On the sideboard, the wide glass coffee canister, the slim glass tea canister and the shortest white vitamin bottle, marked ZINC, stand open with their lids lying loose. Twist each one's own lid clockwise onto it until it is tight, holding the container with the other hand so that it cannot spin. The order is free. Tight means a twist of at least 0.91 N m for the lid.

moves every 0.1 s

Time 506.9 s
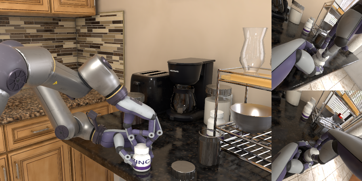C513 R507581430501600500600498505025t516531637i524573638m505572637r489531588 L507595429552542426418500443045t516480637i525418638m506418638r489472571

R500510501
R499513500m500502502
R499515500m500503502
R499517501t500502501i500499500m500501502
R499519501t501506499i500496499m500500501r500500499
R499521501t501513497i499492498m500497500r500499495
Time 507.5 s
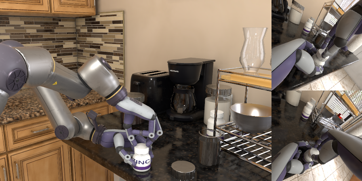C513 R507581430502600501600498505024t516530637i524571638m506571636r489531588 L507595429552542426418500443045t516480637i525418638m505417639r489472571

R499523501t502519495i499490497m500493498
R500524500t502518495r500499495
R500524500r500499495
Rt503515496m500498500r500499495
Rt503513497i499492498m500501501r500499495
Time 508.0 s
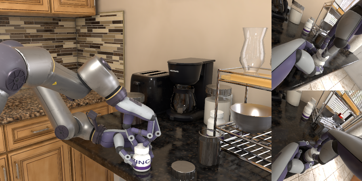C513 R507581430502600502600498505018t515533635i524571638m505564634r489529580 L507595429552542426418500443045t516480637i525418638m505417639r489472571

Rt503512498m500502501r500499495
R501523500t503511498i499493498
R501518500t502508499i500495499m500504502r500500501
R501512499t502500501i500500499m500508503r500501508
R501506499t502495501i500503500m500510503r500502511
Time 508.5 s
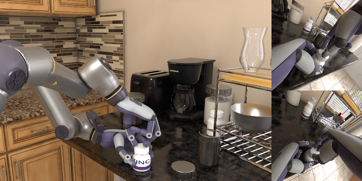C513 R507581430501600501600499505018t515534636i524571638m506566635r489528578 L507595429552542426418500443045t516480637i525418638m506417639r489472571

R501501499t501494501i500504500m500510503r500502510
R501498499t501493501m500510503
R501496499t501494501m500508503
Rt500498500m500506502
Rt500501500m500499500
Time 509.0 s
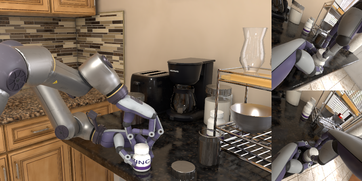C513 R507580430501600500600499505033t517527637i525575638m506578639r489530588 L507595429552542426418500443045t516480637i525418638m506417639r489472571

R500503500
R500505500m500497499
R500506500
R500506500t500502500i500498500m500497500
R500507500t500505499i500499500m500497499r500500499
